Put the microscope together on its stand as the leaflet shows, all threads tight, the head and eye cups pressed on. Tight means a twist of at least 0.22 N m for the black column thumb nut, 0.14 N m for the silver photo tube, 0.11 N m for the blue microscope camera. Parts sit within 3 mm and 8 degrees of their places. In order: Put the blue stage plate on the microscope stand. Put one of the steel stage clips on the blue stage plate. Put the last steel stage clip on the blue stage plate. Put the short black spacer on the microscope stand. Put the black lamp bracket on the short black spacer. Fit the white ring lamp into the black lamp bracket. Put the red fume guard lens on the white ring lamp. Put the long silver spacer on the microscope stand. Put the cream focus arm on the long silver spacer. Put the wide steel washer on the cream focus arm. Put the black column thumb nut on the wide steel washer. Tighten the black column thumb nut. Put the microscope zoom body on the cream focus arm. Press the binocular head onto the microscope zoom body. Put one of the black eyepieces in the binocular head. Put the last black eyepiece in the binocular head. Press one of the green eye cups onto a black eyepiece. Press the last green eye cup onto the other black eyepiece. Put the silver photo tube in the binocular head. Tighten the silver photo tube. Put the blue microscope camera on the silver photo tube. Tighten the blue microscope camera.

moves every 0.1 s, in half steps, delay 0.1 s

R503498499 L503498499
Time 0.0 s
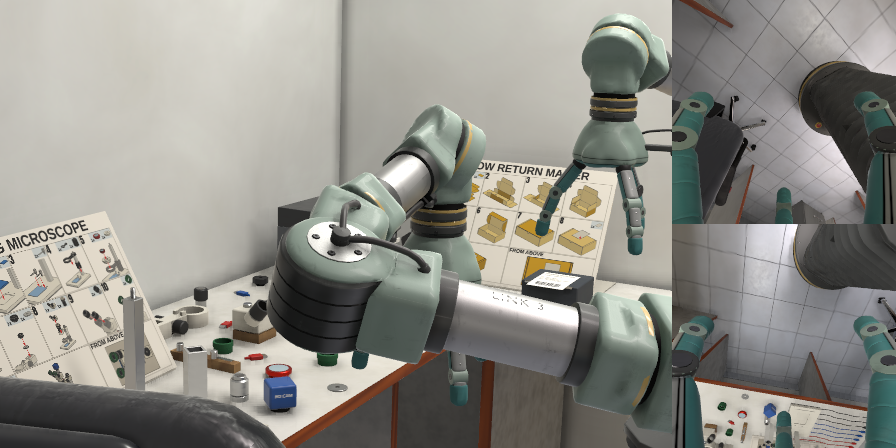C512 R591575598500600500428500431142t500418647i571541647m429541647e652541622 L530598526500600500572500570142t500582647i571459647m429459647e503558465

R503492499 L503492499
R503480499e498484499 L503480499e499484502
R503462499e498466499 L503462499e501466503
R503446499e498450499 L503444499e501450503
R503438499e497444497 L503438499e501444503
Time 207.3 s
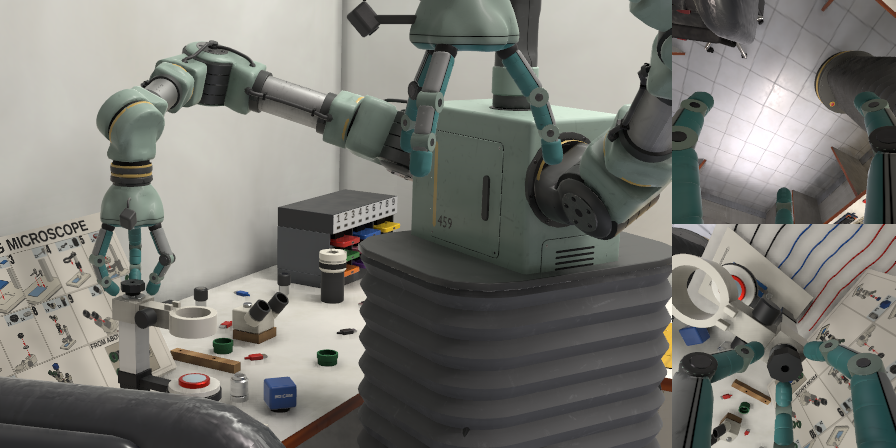C512 R428604628499600500407499537046t500469647i527516647m473515646e448532695 L531533489501600500449500586142t500582647i571459647m429459647e592504508

Rt500505500i496497500m504498500
R502496501500500500500t500505500m504498500
Rt500505500i496498500m504498500
Rt500505500i496498500m504498500
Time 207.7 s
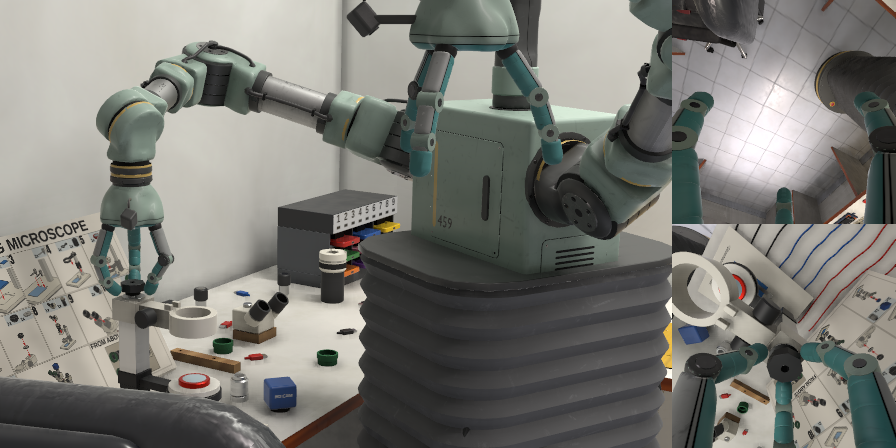C512 R428604628500600500407500536038t500474647i524513647m476514646e448532695 L531533489501600500449500586142t500582647i571459647m429459647e592504508

Rt500505500i496498500m504498500
Rt500505500i499500500m504498500
R503498503t500503499i495497498m505497498
Rt500509496i487492494m512493494
Rt500513493i481489490m518489490
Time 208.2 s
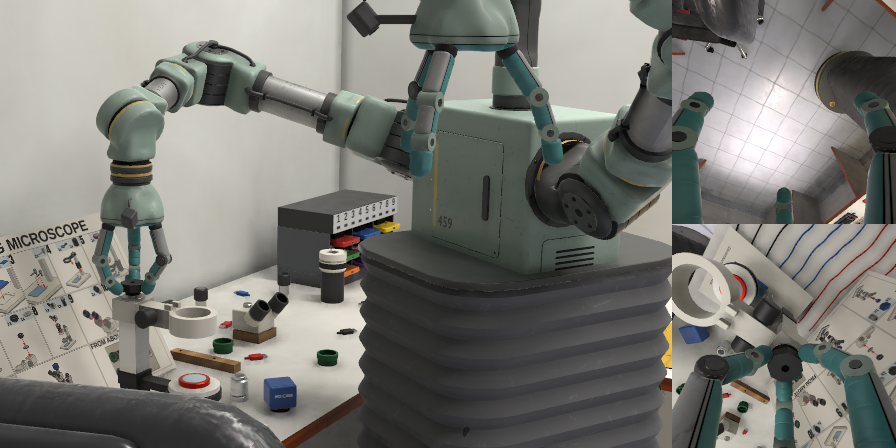C512 R428604628499600500407499536031t500478647i522513647m479512647e448532695 L531533489501600500449500586142t500582647i571459647m429459647e592504508

R501498503500508500500t500511495i484491492m514492493
R504498501500544500500i485491493m513492494
R504496501500584500500
R504496501500614500500
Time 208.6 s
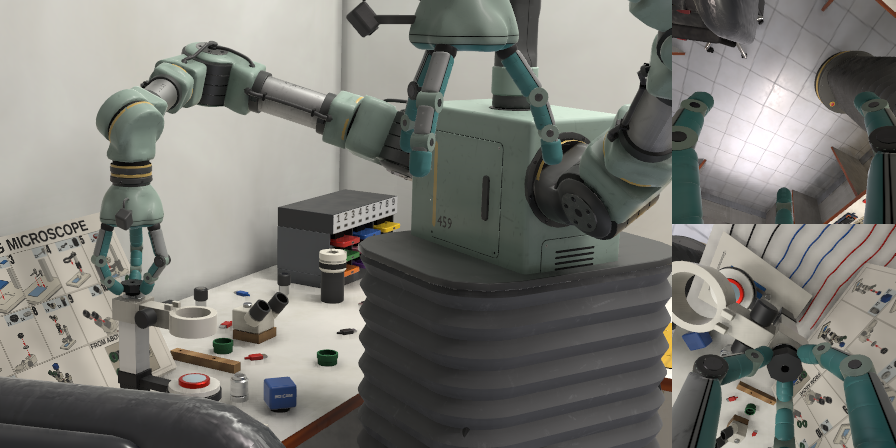C512 R428604628499600500413499549029t500479646i521512646m480512646e448532695 L531533489501600500449500586142t500582647i571459647m429459647e592504508

R503496503500624500500t500511495i484491492m513490493
R503496503500628500500t500513494i482490491m515489492e498506499
R503496503498628499500t500514494i480489490m517488491
R503496503500628500500t500515493i479489489m517488490
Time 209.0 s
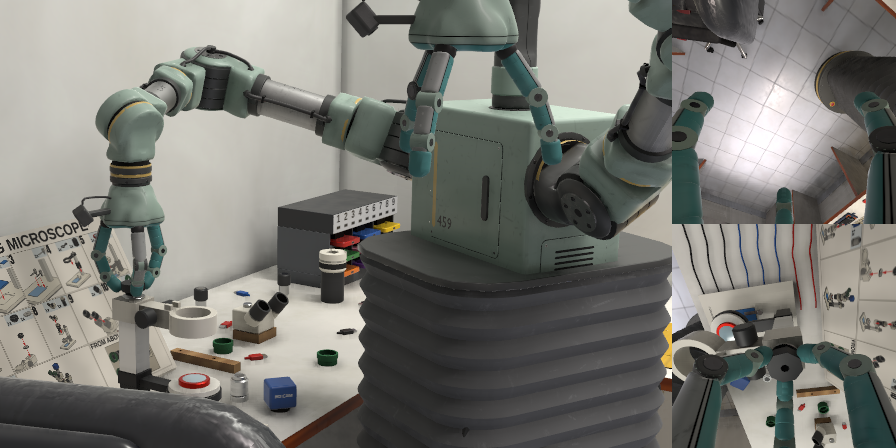C512 R428604628500600500471500596029t500479646i521511646m481512646e447534695 L531533489501600500449500586142t500582647i571459647m429459647e592504508

R503496503500626500500
R501496503500626500500i478490489
R503496503500626500500
R503494503500628500500
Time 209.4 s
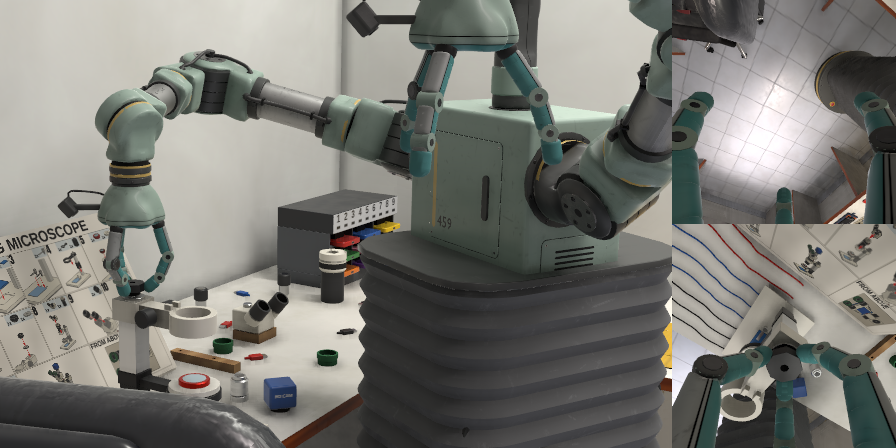C512 R427604628500600500547500588029t500478646i521511646m481512646e447535696 L531533489501600500449500586142t500582647i571459647m429459647e592504508

R504494501500628500500
R504496501500628500500
R506496502500626500500
R506494502500626500500
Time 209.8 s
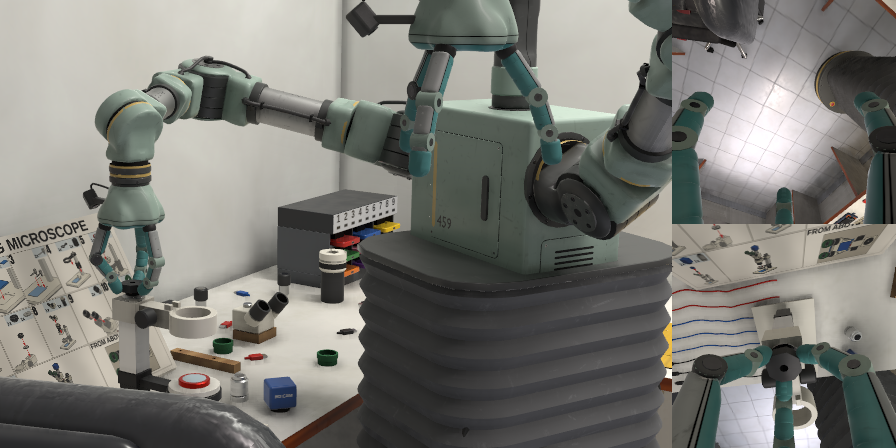C512 R427604628500600500596500529029t500478646i520511646m481511646e446538696 L531533489501600500449500586142t500582647i571459647m429459647e592504508

R504494501500626500500
R504494501500628500500i481490490m517489491e497510497
R504494501500628500500
R503494503500626500500
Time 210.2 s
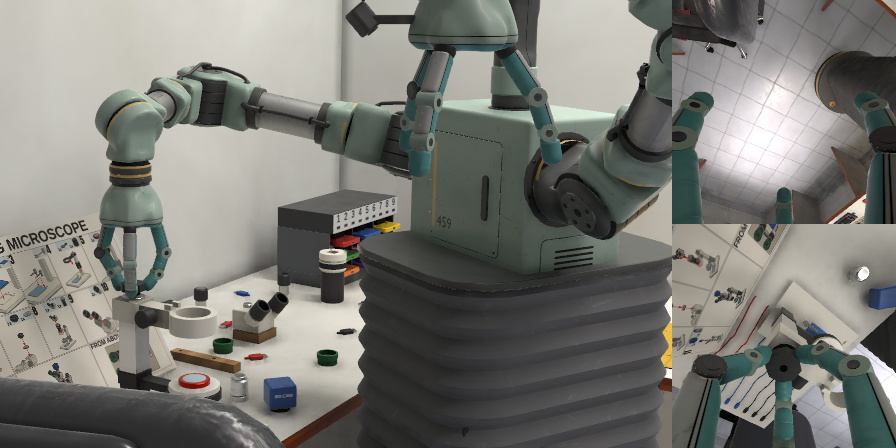C512 R427604628500600500588500453029t500478646i520511646m480511646e446541696 L531533489501600500449500586142t500582647i571459647m429459647e592504508

R503494503500626500500
R503494503500626500500
R503494503500628500500
R504494501500628500500
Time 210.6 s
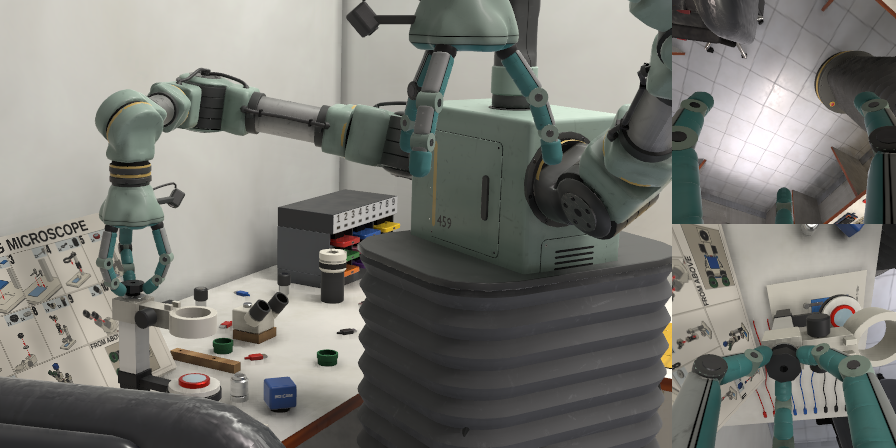C512 R427604628500600500530500405029t500478646i519511646m480511646e445544697 L531533489501600500449500586142t500582647i571459647m429459647e592504508

R504494501500620500500
R504494501499584502500
hold
hold
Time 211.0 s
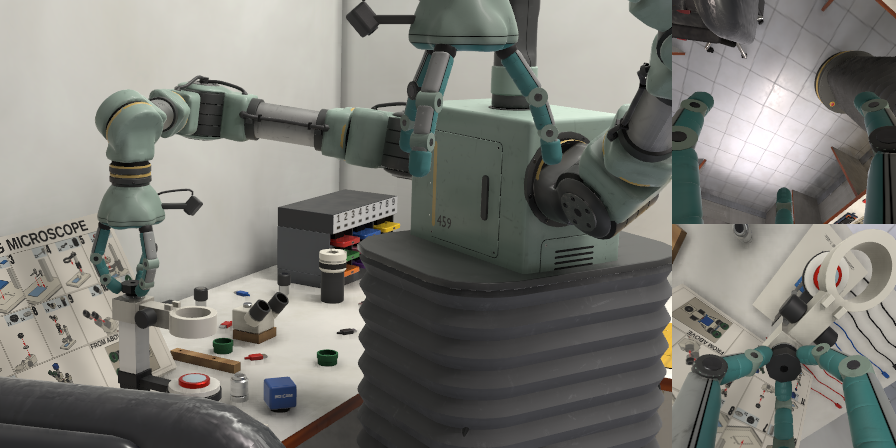C512 R427604628500600500466500406029t500478646i519512646m480511646e445547697 L531533489501600500449500586142t500582647i571459647m429459647e592504508

Rt500516492i482488490m518488490
hold
Rt500512495i486491493m514491493
R503496503t500504499i495497498m505497498
R503496503500492500500t500499500i501500500m499500500
R503496503500456500500t500498500i502501500m498501500
R503496503501414498500t500496500i502501500m498501500e501482496
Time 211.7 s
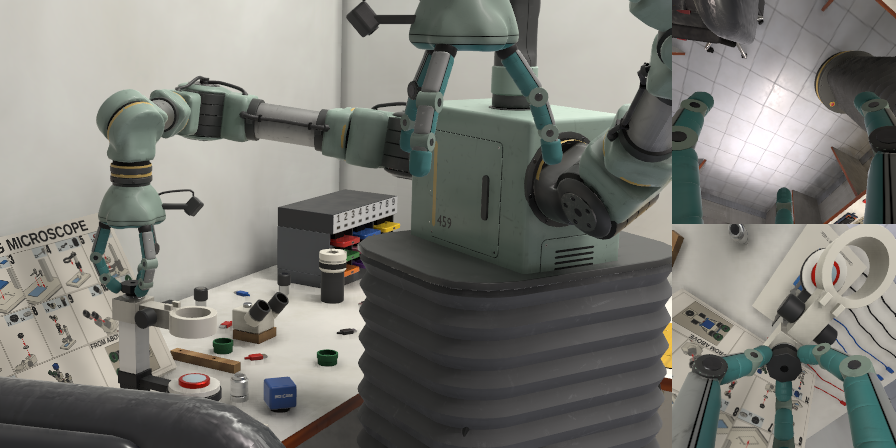C512 R427604628499600500465500406031t500478647i520513647m479512647e445547697 L531533489501600500449500586142t500582647i571459647m429459647e592504508

R501498503500384500500t500496500i503501500m497502500
R500498500500376500500t500493500i505502500m495504500
R500498500500374500500m496503500
R500496500500374500500m498502500
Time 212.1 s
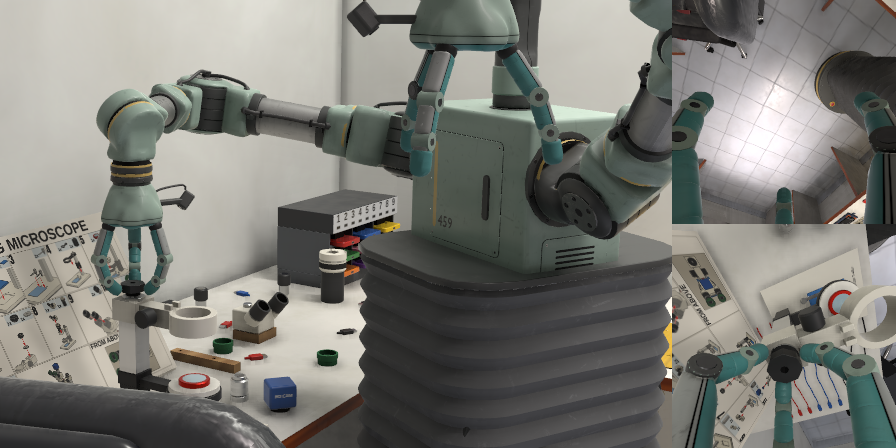C512 R428604628500600500525500403040t500473647i523514647m475514647e445544697 L531533489501600500449500586142t500582647i571459647m429459647e592504508

R501498503500374500500
R503498503500374500500
R503498503500372500500
R502496501500372500500
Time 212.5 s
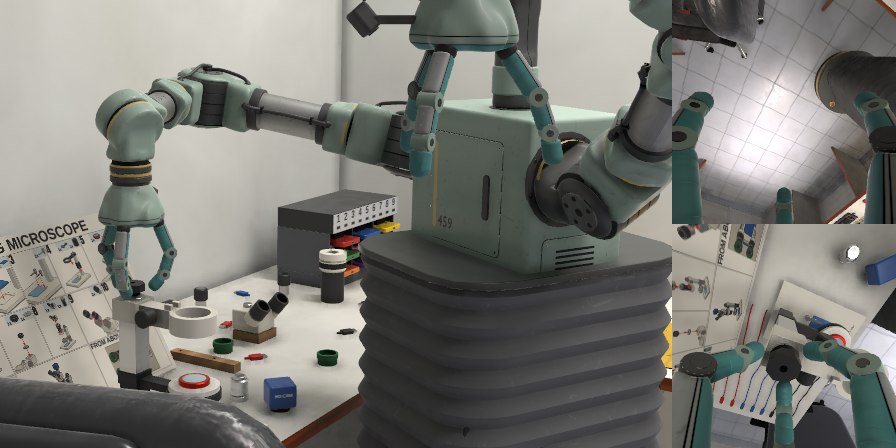C512 R427604628500600500586500448046t500469646i526515647m473516647e446541697 L531533489501600500449500586142t500582647i571459647m429459647e592504508

R502498501500374500500
R502498501500374500500
R502498501500374500500e503480493
R502498501500372500500
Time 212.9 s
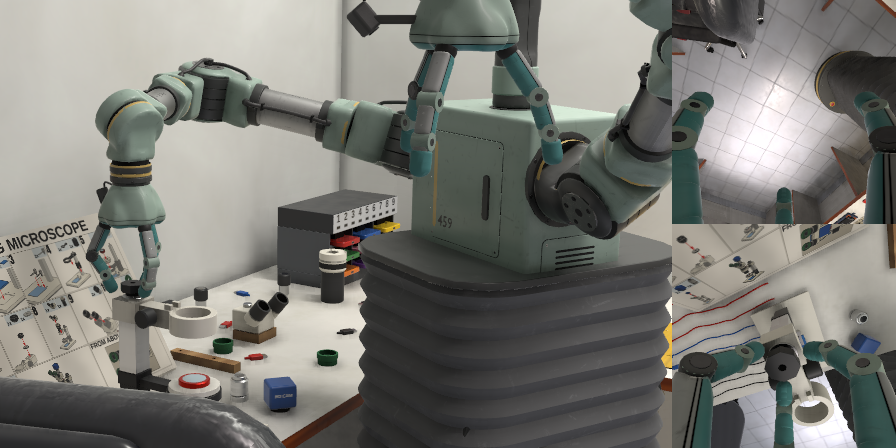C512 R428604628500600500597500524046t500469646i526515647m473516647e446539696 L531533489501600500449500586142t500582647i571459647m429459647e592504508

R501498503500374500500
R501498503500374500500
R501498503499374502500
R502498501500372500500
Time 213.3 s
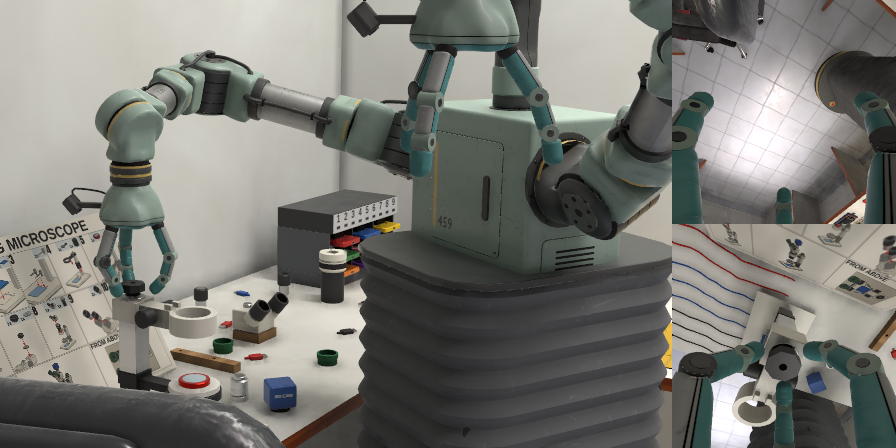C512 R428604628500600500551500586046t500469646i526515647m473516647e447536696 L531533489501600500449500586142t500582647i571459647m429459647e592504508

R502498501500374500500
R502496501500374500500
R501496503500374500500
R503496503500372500500
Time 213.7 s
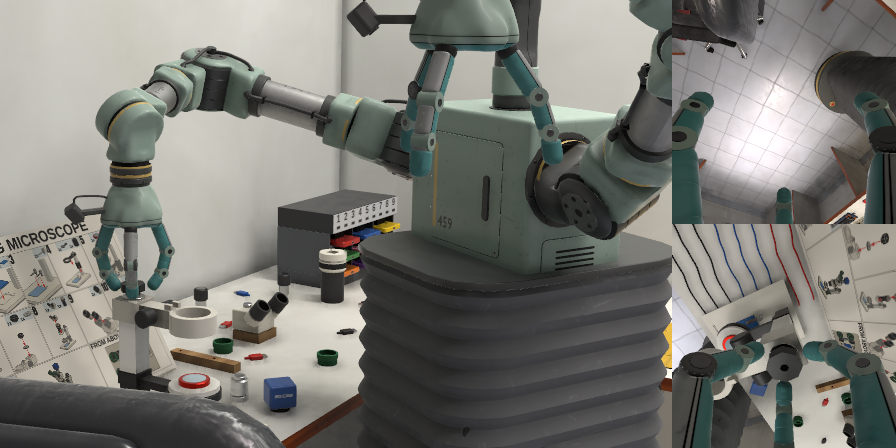C512 R428604628500600500476500597046t500469646i526515647m473516647e447534695 L531533489501600500449500586142t500582647i571459647m429459647e592504508

R503498503500374500500
R501498503500380500500
R501498503500418500500
R501498503500458500500
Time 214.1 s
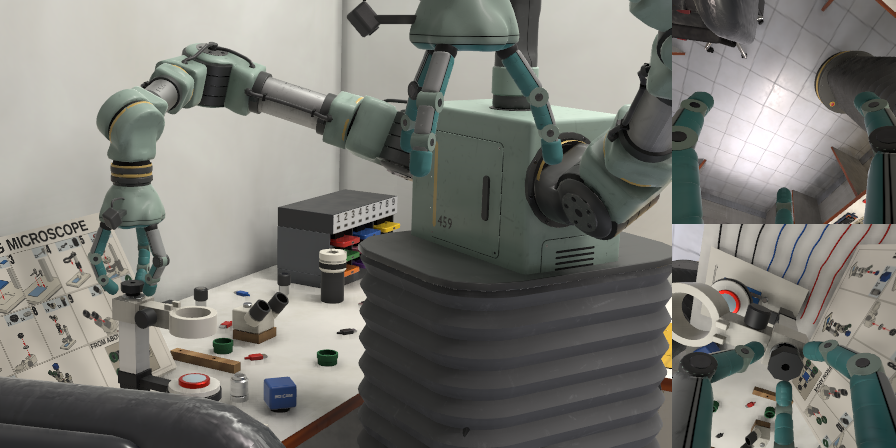C512 R428604628500600500415500552046t500469646i526515647m473516647e448532695 L531533489501600500449500586142t500582647i571459647m429459647e592504508

R502498501
Rt500504500i496498500m504498500
Rt500505500m505497500
Ri496497500
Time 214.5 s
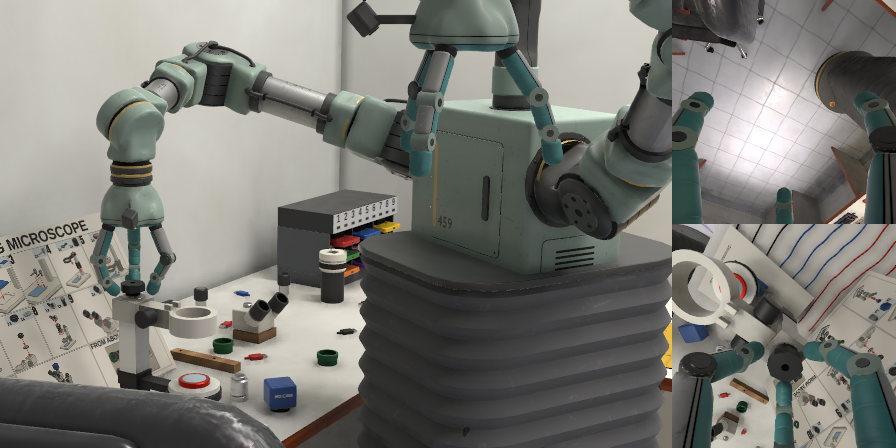C512 R428604628500600500406500535045t500470646i526515647m473515647e448532695 L531533489501600500449500586142t500582647i571459647m429459647e592504508

Rt500505500i496497500m505497500
Rt500505500i495497500m505497500
Rt500505500i499500500m505497500
Rt500505500i500500499m501499499
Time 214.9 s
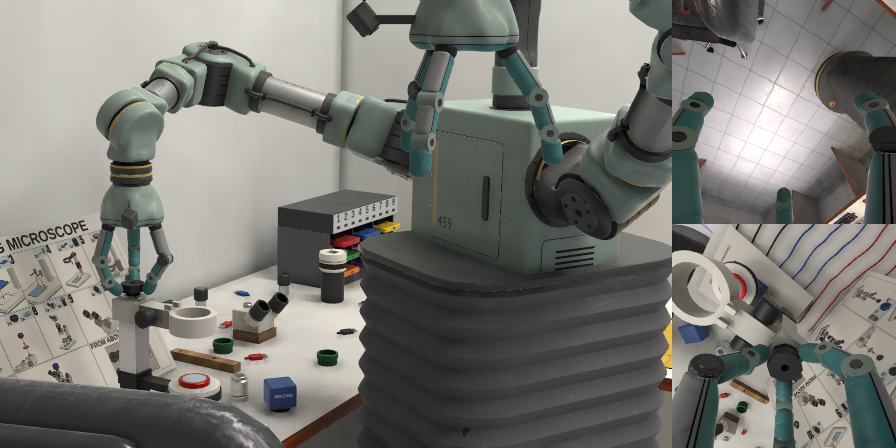C512 R428604628500600500407500536033t500476646i522513647m479512647e448532695 L531533489501600500449500586142t500582647i571459647m429459647e592504508

Rt500505498i491495496m508495496
Rt500509496i484490493m514492493
Rt500510495i482489492m516490492
R503498503500508500500i484490493m515491493
R503496503500544500500i485491493
R504496501500584500500
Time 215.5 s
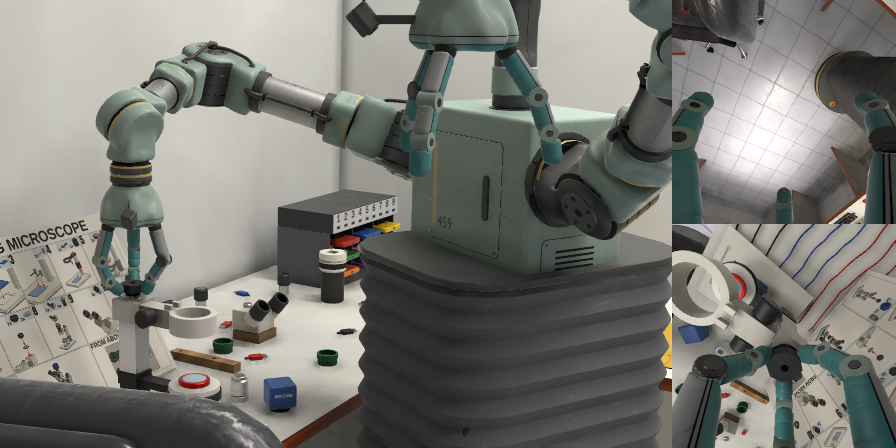C512 R427604628500600500407500537029t500478646i520512646m481511646e448532695 L531533489501600500449500586142t500582647i571459647m429459647e592504508

R504496501500614500500e498504495
R504496501500624500500t500512495i482491492m515490492
R501496503500628500500t500514493i480490490m517488490
R501498503500628500500t500516492i478489488m519487489
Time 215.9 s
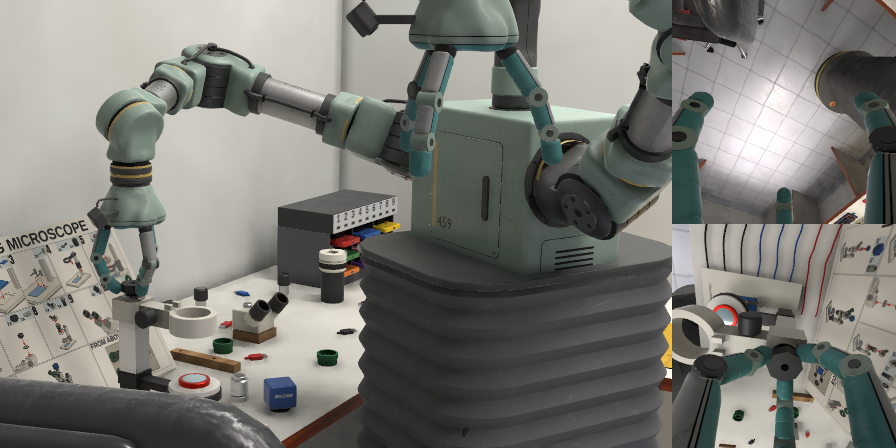C512 R428604628500600500444500583029t500478646i521511647m482512646e447533695 L531533489501600500449500586142t500582647i571459647m429459647e592504508

R501496503499628502500
R503496503499626502500i479489489
R503496503500626500500t500514494i481491491m517489491
R503496503498626499500t500516493i479490490m518488490
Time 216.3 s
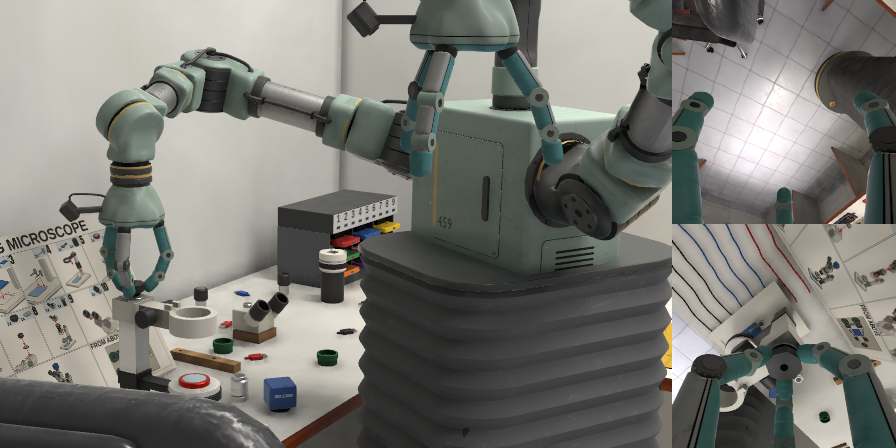C512 R428604628499600500519500598029t500478646i520511646m482511646e447535696 L531533489501600500449500586142t500582647i571459647m429459647e592504508

R501496503500628500500
R503496503500628500500
R503496503500628500500e497508497
R503496503500626500500
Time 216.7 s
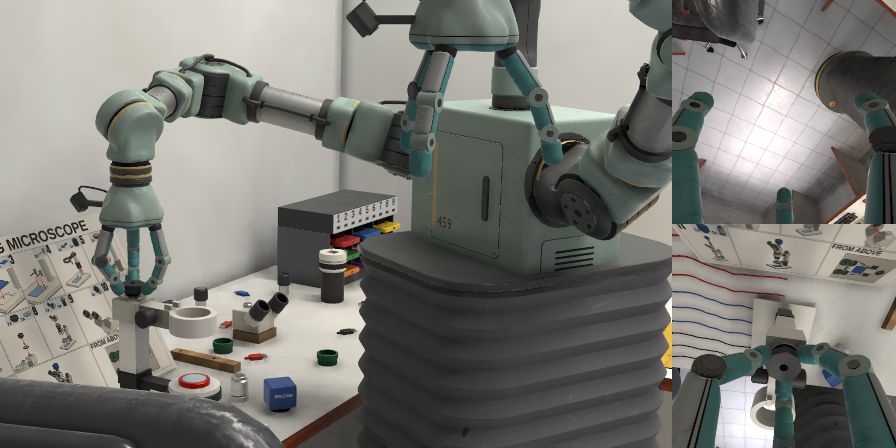C512 R428604628500600500583500556029t500478646i520511646m481510646e446538696 L531533489501600500449500586142t500582647i571459647m429459647e592504508

R503496503500626500500
R503496503500626500500
R503496503500628500500
R503496503500628500500t500517492i481489490m520489489
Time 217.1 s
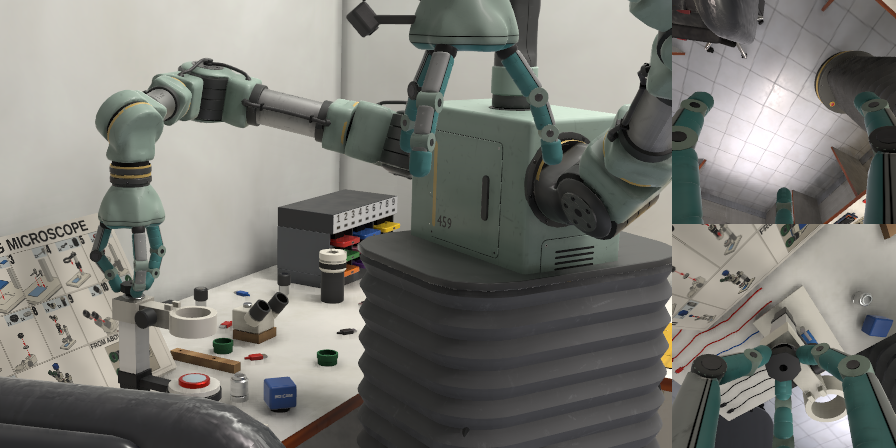C512 R427604628500600500598500481029t500478646i519511646m481510646e446540696 L531533489501600500449500586142t500582647i571459647m429459647e592504508

R505496504500628500500
R505496504500626500500
R505496504500626500500
R505496504500626500500
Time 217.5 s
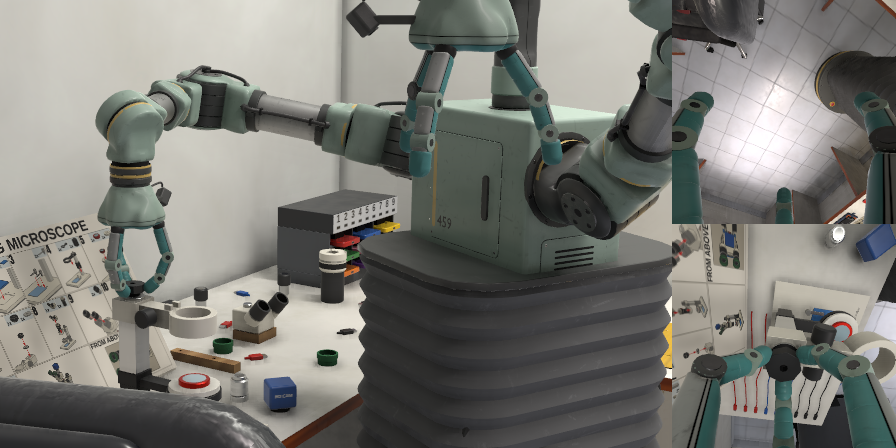C512 R427604628500600500556500417029t500478646i519511646m481511647e445543697 L531533489501600500449500586142t500582647i571459647m429459647e592504508

R505496504500628500500
R505496504500620500500i482487490e498512499
R505496504500584500500
hold
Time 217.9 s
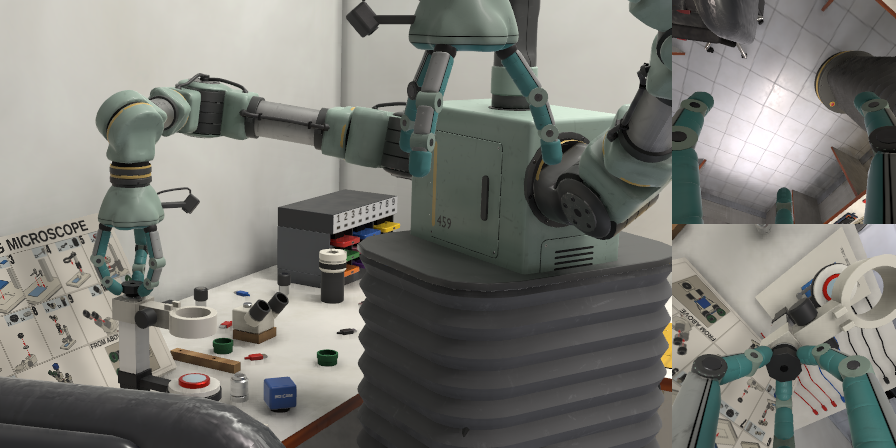C512 R427604628499600500482500402029t500479646i519512646m481511647e445546697 L531533489501600500449500586142t500582647i571459647m429459647e592504508

hold
hold
hold
Rt500508496i490493495m510493495
R506496502500492500500t500499500i499500500m501500500
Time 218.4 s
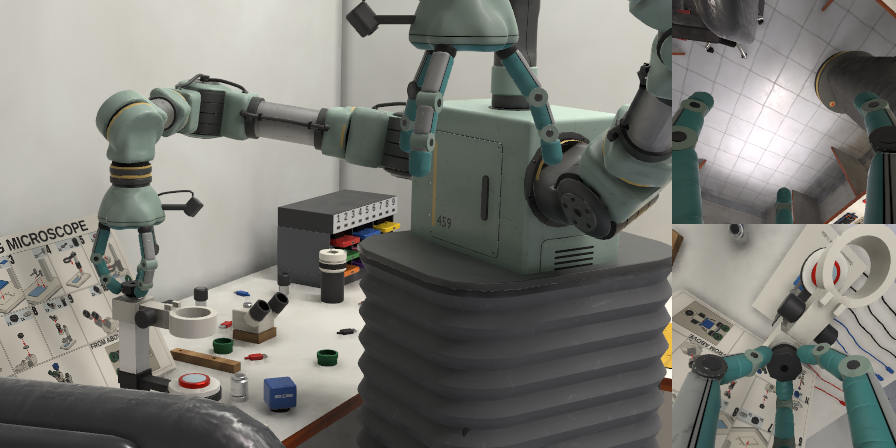C512 R427604628499600500465500407029t500479646i520512647m481512647e445546697 L531533489501600500449500586142t500582647i571459647m429459647e592504508

R506496502500456500500t500498500i501501500m499501500
R506498502501412498500t500497500i502501500m498501500
R504498501501380498500t500497500i504500500m498502500
R502498501500370500500t500494500i506502500m495503499
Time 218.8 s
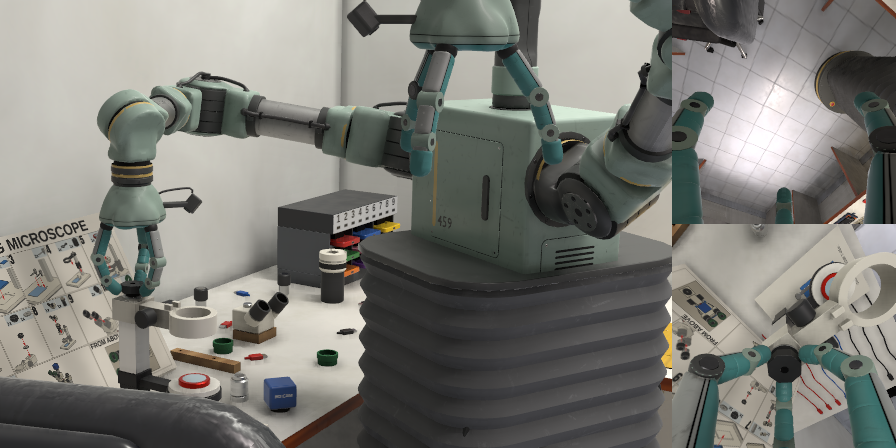C512 R428604629500600500496500400035t500476646i521513647m477513647e445545697 L531533489501600500449500586142t500582647i571459647m429459647e592504508

R502496501500370500500t500494500m495503499
R502498501500370500500
R502496501500370500500m499501500
R502498501500368500500
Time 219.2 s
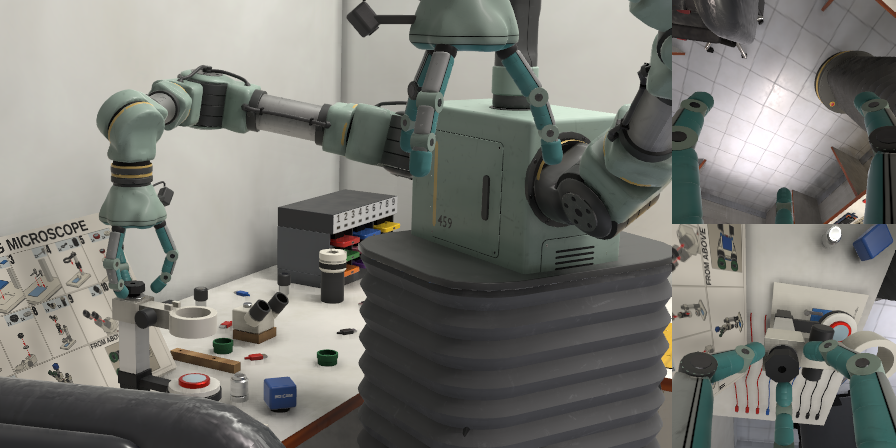C512 R428604628500600500570500428046t500470646i527515647m472516646e446542697 L531533489501600500449500586142t500582647i571459647m429459647e592504508

R501498503500368500500
R501498503500370500500
R501498503500370500500
R502496501500370500500
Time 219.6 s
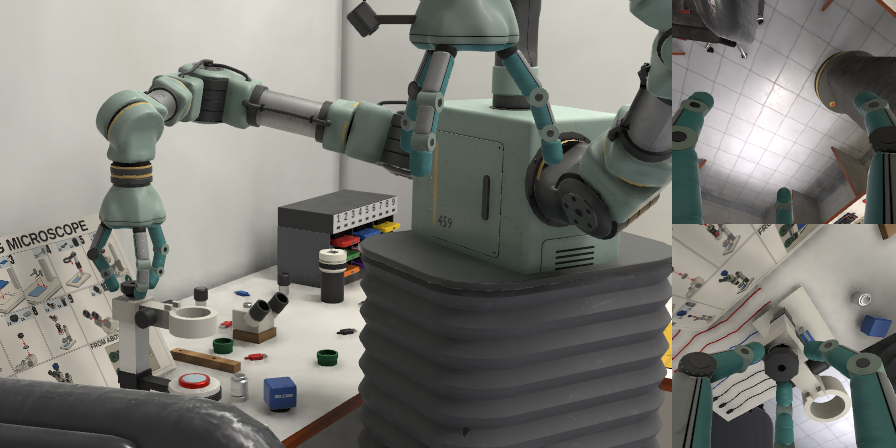C512 R428604628500600500600500501046t500469646i527516647m473516647e446540696 L531533489501600500449500586142t500582647i571459647m429459647e592504508

R502498501500370500500e503480493
R502498501500370500500
R501498503500370500500
R501496503500368500500
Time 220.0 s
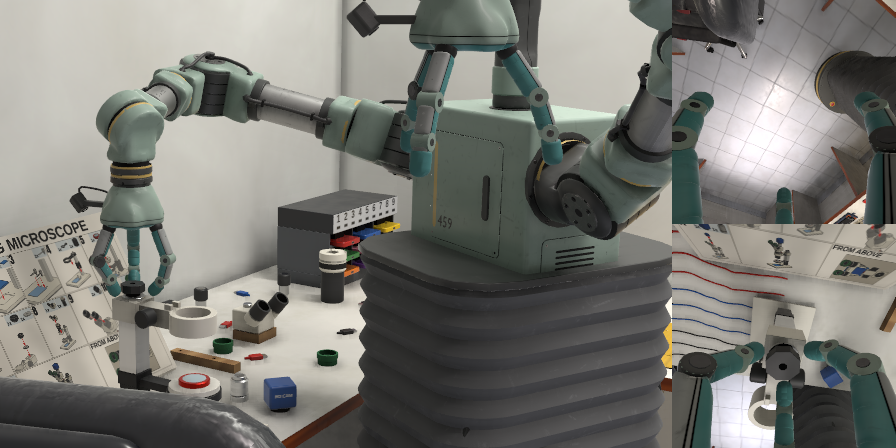C512 R428604628500600501568500573046t500469646i527516647m473516647e447536696 L531533489501600500449500586142t500582647i571459647m429459647e592504508

R501496503500368500500
R503498503500370500500
R503498503500370500500
R501498503498370499500
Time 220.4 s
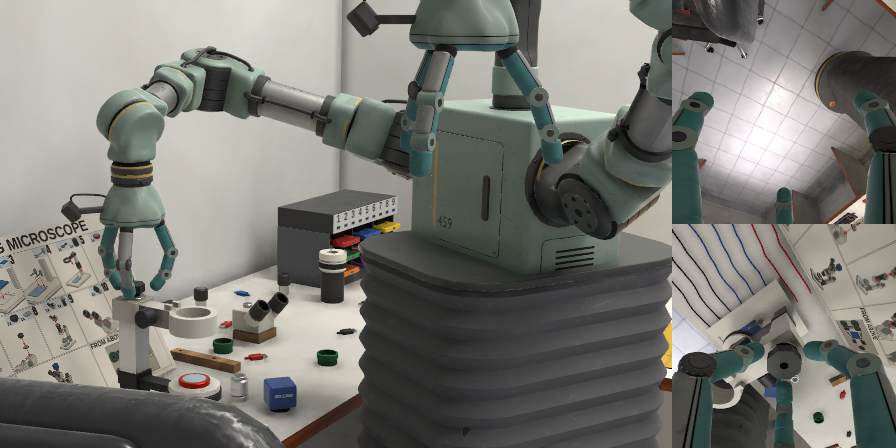C512 R428604628500600501494499600046t500469646i527516647m473516647e447534695 L531533489501600500449500586142t500582647i571459647m429459647e592504508

R502498501500370500500
R501498503500378500500
R502498501500414500500
hold
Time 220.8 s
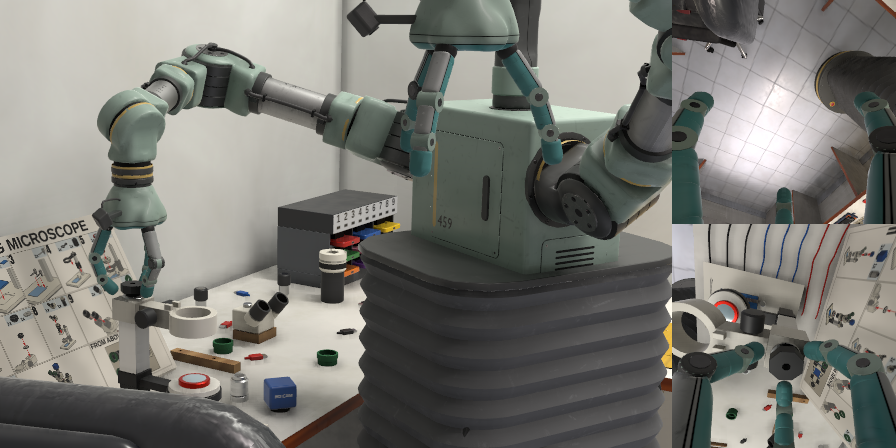C512 R428604628500600500426500567046t500469646i527516647m473516647e448533695 L531533489501600500449500586142t500582647i571459647m429459647e592504508

R501498503500488500500
Rt500503501i496497500m503498500
Rt500504501i495497500m504497500
Rt500504500i495497500m504497500
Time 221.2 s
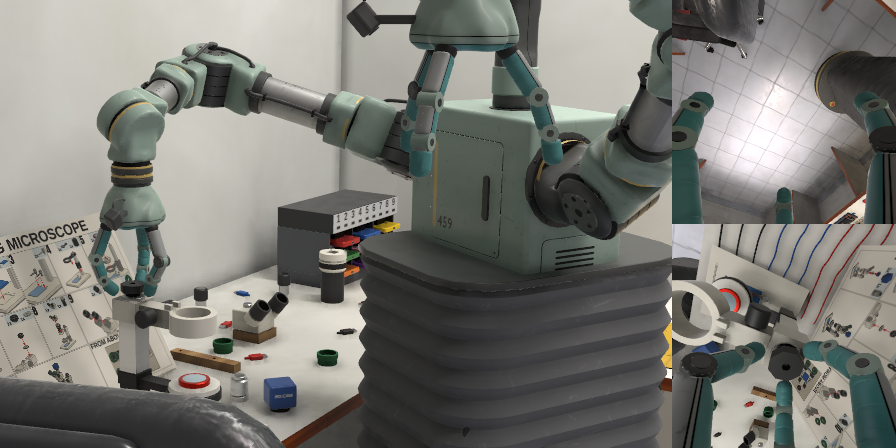C512 R428604628500600500419500558043t500471647i525514647m474515647e448532695 L531533489501600500449500586142t500582647i571459647m429459647e592504508

Rt500506500i495497500m504497500
Rt500506500i497499500m504498500
Rt500505500i499500499m504498500
Rt500501500m504498500
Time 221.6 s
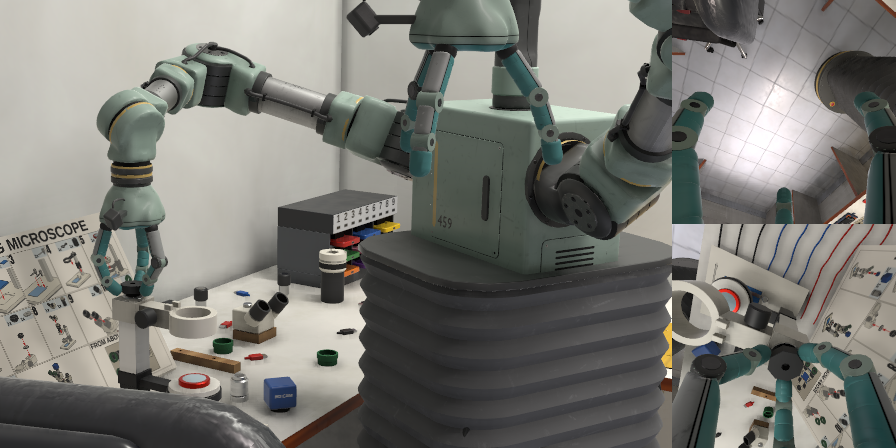C512 R428604628500600500419500558033t500477647i522513647m479512647e448532695 L531533489501600500449500586142t500582647i571459647m429459647e592504508

Rm504497500
R501498503500508500500t500502499m501500499
R502498501500544500500t500508497i491494496m507496496
R502498501500588500500t500513495i484491493m513492493
R502496501500618500500t500513495i484491493e497506497
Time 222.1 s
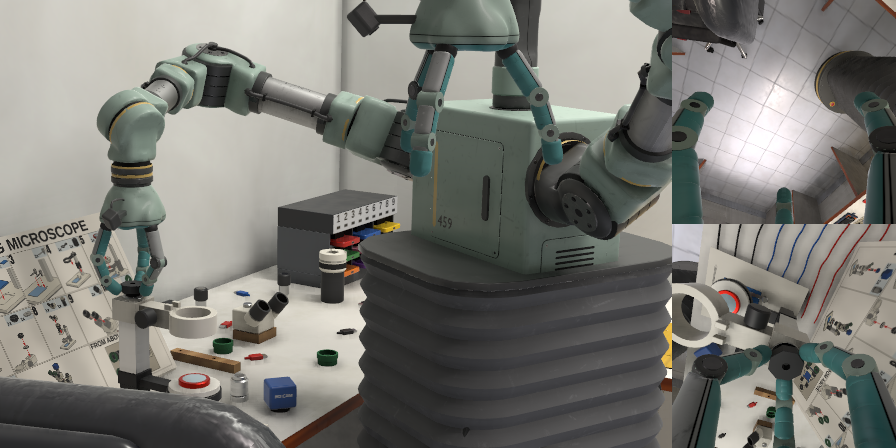C512 R428604628500600500424500565031t500478647i523513647m482511646e448532695 L531533489501600500449500586142t500582647i571459647m429459647e592504508

R502496501499628502500i484491493m513492494
R501496503499630502500
R501496503499630502500t500515493i482491491m515491492
R500496504498632499500i481490491
